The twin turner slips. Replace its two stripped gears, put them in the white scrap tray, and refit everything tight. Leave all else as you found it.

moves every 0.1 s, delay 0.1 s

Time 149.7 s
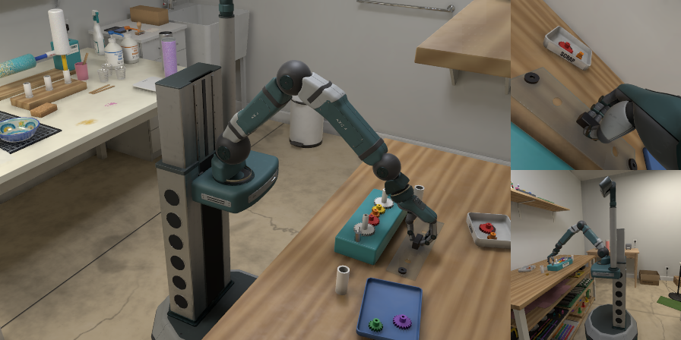C529 R621724559500600500586499448014t515531625i524561626m506561626e532622609

Rt502520492i498489496m499488495
Rt503527488i497486494m499486493
R499497500t503526489
R500492500t503527489i497485495m499485493
R500483500i498486495
R500474500
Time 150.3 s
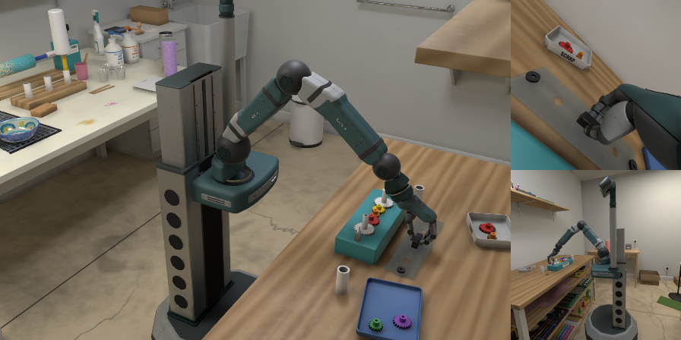C529 R620723559500600500586500448012t515532624i523560625m507559625e531621609

R500465500
R500460500
R500458500
R499458501
R493461504
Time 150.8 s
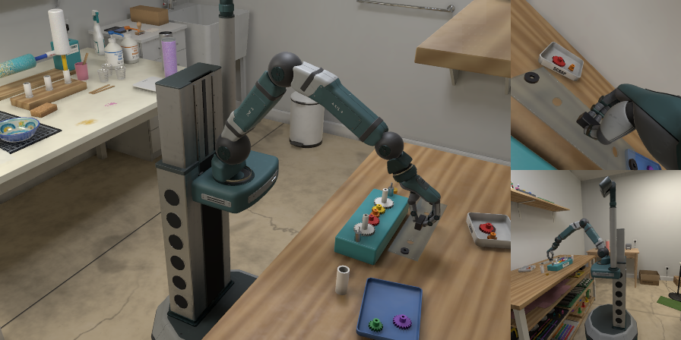C529 R620705559500600500586499448012t515532624i524559625m507559625e525616613

R486466508
R477479514
R469491519
R465499521
R465502522
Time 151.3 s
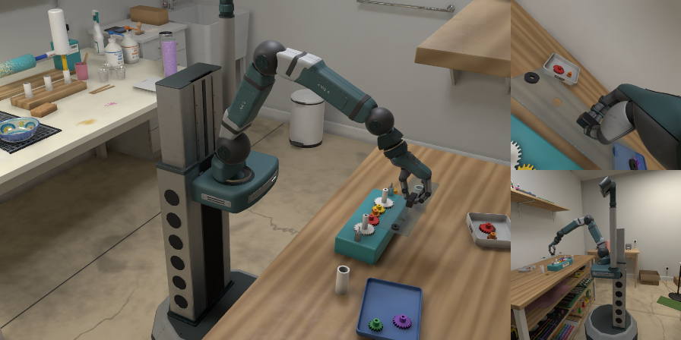C529 R611692565501600500586499448012t515532624i524559625m507559625e513609620

R466503521
R467503520
R474502515500499501500
R484501510
R493501505
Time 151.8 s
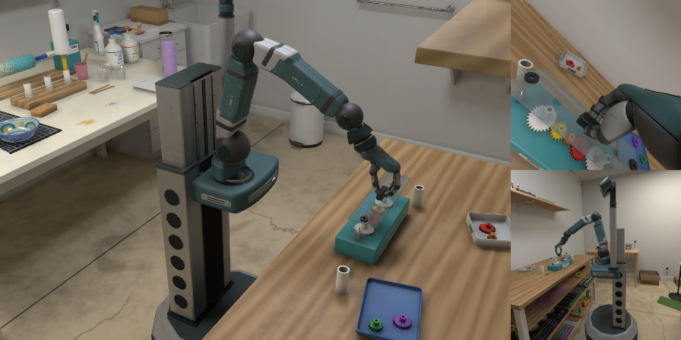C529 R595693575501600499586499448012t515532624i524559625m507559625e498605629

hold
hold
hold
R500502500500501500500
R500505499500501499500
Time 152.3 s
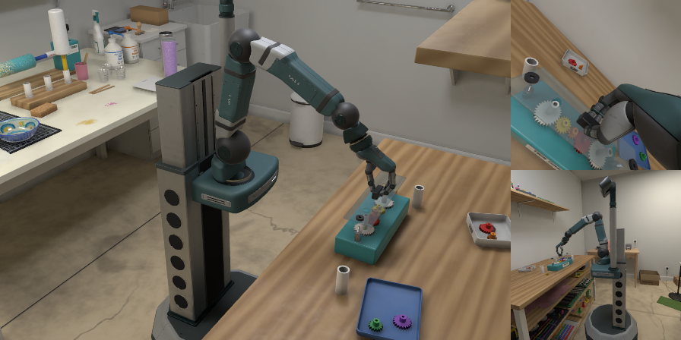C529 R592694576500600499586500449012t515532624i524559625m507559625e497604630

R500507499
R500507500
R500507500
R500507500
R500507500
